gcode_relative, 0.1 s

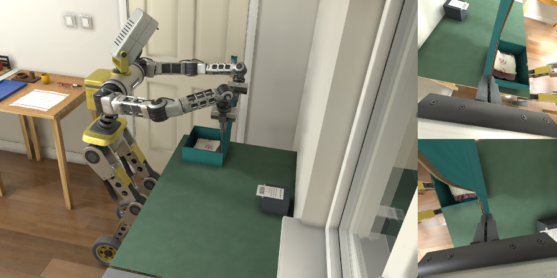R 591 -150 240, 0 21 -98, 100 -2 0, 2. L 597 174 223, -1 -71 -71, -100 2 0, 2. Base. Camera 793 -1731 1124, -14 85 -51, 98 19 5

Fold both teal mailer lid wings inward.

T1 G91 G1 X-1.0 Y-0.1 Z0.0 A0.0 B0.0 C-1.0 S4.6
T2 G91 G1 X-1.1 Y-0.1 Z0.0 A0.0 B0.0 C1.0 S4.5
